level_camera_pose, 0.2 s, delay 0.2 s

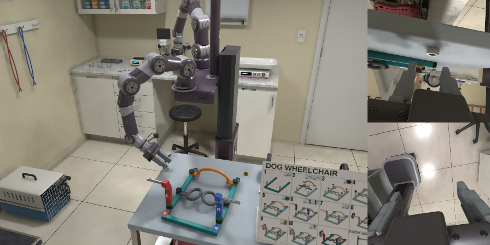R -50 563 2080, 0 100 0, 29 0 96, 94. L -107 851 1263, 77 59 -23, 29 -1 96, 42. Base. Camera 898, -1 44 90, 100 2 0
R487641770500600500529500596094 L473713566577559477529499596042 B500500500

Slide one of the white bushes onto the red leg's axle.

L473719566577559477529499596042
